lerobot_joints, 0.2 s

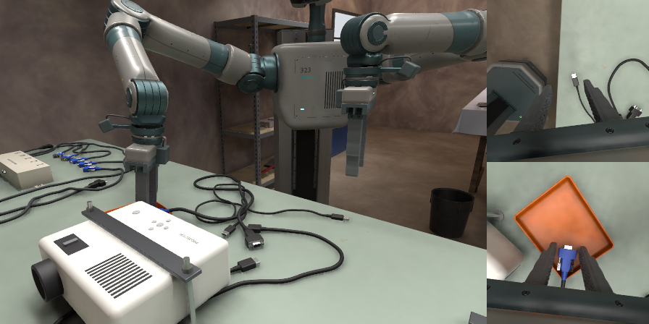R joints -45 124 19 103 102 -61 126, 537 -534 824, -2 -14 -99, -99 12 0, 43. L joints 100 7 -92 87 -80 89 -43, 591 -71 924, 0 0 -100, 85 -53 0, 60. Torso joints 593. Camera 1194 -345 1137, -95 6 -30, 7 100 -4
{"right_j1.pos": -44.8, "right_j2.pos": 123.5, "right_j3.pos": 18.7, "right_j4.pos": 102.7, "right_j5.pos": 101.5, "right_j6.pos": -60.9, "right_j7.pos": 126.3, "right_grip.pos": 34, "left_j1.pos": 100.1, "left_j2.pos": 6.7, "left_j3.pos": -92.3, "left_j4.pos": 86.5, "left_j5.pos": -80.2, "left_j6.pos": 89.3, "left_j7.pos": -42.7, "left_grip.pos": 47, "t1.pos": 592.7}

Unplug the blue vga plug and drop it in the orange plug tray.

{"right_j1.pos": -45.3, "right_j2.pos": 123.6, "right_j3.pos": 18.8, "right_j4.pos": 102.6, "right_j5.pos": 101.3, "right_j6.pos": -60.4, "right_j7.pos": 126.4, "right_grip.pos": 34, "left_j1.pos": 100.1, "left_j2.pos": 6.7, "left_j3.pos": -92.3, "left_j4.pos": 86.5, "left_j5.pos": -80.2, "left_j6.pos": 89.3, "left_j7.pos": -42.7, "left_grip.pos": 47, "t1.pos": 592.7}
